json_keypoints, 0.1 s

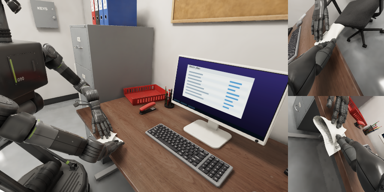R 534 -134 706, 16 13 -98, 0 99 13, 29, tips 56 104 75, 27 143 98, 5 153 103, -17 142 101, -40 123 85. L 396 56 719, -1 -3 -100, -68 73 -1, 28, tips 55 -104 74, 26 -140 101, 3 -154 101, -17 -142 100, -40 -123 85. Camera 749 -667 1285, -10 91 -39, 99 12 2
{"right": {"points": [515.1, -149.8, 823.4, 534.1, -158.6, 702.7, 534.0, -110.2, 709.1], "thumb": [55.8, 103.8, 74.6], "index": [26.6, 142.7, 97.8], "middle": [4.5, 152.5, 102.6], "ring": [-17.4, 142.1, 101.1], "little": [-40.0, 122.7, 85.4]}, "left": {"points": [397.4, 60.0, 838.8, 379.4, 73.8, 718.6, 412.2, 38.7, 719.2], "thumb": [55.4, -103.6, 74.2], "index": [26.2, -139.9, 101.2], "middle": [2.6, -153.5, 101.4], "ring": [-17.3, -142.3, 100.2], "little": [-40.1, -122.9, 85.1]}}

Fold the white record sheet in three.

{"right": {"points": [520.5, -147.1, 833.7, 540.7, -159.7, 713.9, 538.2, -114.2, 717.4], "thumb": [55.8, 103.9, 74.6], "index": [26.9, 140.0, 100.7], "middle": [5.6, 148.6, 106.5], "ring": [-18.1, 144.7, 97.5], "little": [-39.8, 122.5, 84.9]}, "left": {"points": [397.8, 59.0, 837.2, 379.3, 73.2, 717.3, 410.6, 39.3, 717.3], "thumb": [55.3, -103.6, 74.2], "index": [25.8, -139.3, 102.0], "middle": [4.8, -150.2, 105.1], "ring": [-16.7, -141.9, 100.7], "little": [-40.2, -122.9, 85.1]}}
